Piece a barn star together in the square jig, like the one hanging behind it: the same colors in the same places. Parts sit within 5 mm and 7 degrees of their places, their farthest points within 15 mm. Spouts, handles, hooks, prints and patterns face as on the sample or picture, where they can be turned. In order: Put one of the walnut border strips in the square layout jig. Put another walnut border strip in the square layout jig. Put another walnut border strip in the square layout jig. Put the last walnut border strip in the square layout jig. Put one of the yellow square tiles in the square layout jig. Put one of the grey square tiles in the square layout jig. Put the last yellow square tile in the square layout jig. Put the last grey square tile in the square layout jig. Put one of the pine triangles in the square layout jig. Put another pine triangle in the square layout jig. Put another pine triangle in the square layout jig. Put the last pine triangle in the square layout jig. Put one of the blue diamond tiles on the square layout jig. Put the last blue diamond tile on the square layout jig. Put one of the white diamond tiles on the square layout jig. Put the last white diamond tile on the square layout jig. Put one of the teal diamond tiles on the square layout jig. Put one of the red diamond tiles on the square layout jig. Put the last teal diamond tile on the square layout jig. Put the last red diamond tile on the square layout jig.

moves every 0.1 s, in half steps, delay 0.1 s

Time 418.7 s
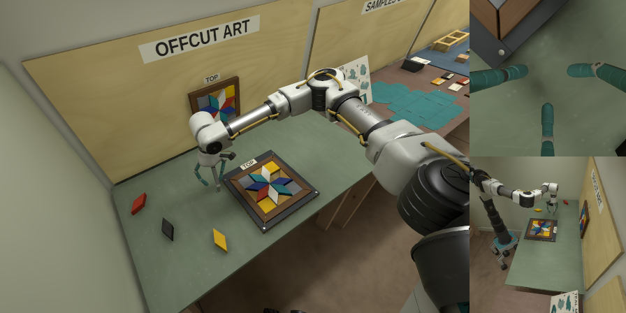C546 R472676379500600499439500421052t500467699i528516699m472516699e561582389

R362496457502510501500e364508443
R378496461
R407496470502506501500
R442496479
R472496489
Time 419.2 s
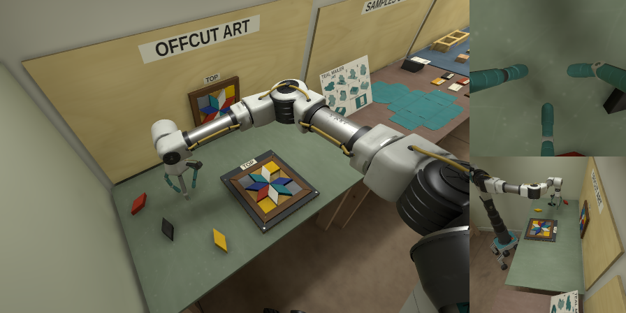C546 R445676371501600500434500425052t500467699i528516699m472516699e534583378

hold
hold
hold
hold
B504499500
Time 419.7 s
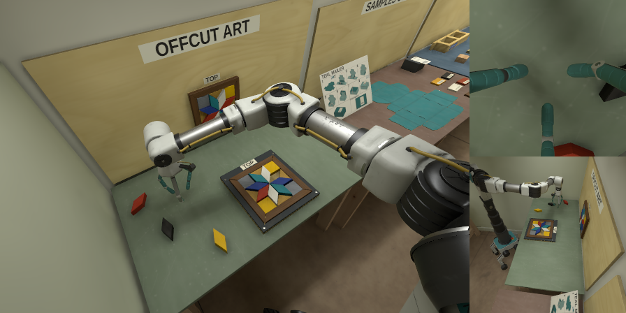C546 R442676371500600500433500425052t500467699i528516699m472516699e533584377

B515494501
B529489501
B535485501
B531487501
B518492501
